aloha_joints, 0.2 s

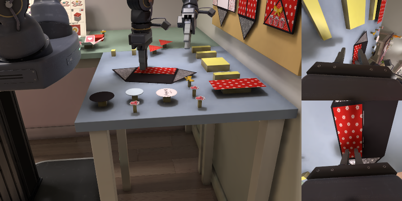R joints -36 57 -13 103 -13 30 56, 413 -5 21, 0 0 -100, -28 -96 0, 16. L joints 14 68 21 57 3 70 -19, 586 81 75, -20 -68 -71, -20 -68 71, 40. Torso joints 534. Camera 399 -920 313, 3 90 -43, 100 -6 -4
[0.249, 1.186, 0.369, 1.001, 0.056, 1.218, -0.334, 0.36, -0.626, 0.998, -0.227, 1.805, -0.233, 0.527, 0.981, 0.15, 0.534]

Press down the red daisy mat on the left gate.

[0.249, 1.187, 0.369, 1.000, 0.056, 1.219, -0.334, 0.36, -0.620, 1.018, -0.228, 1.800, -0.233, 0.511, 0.981, 0.15, 0.534]
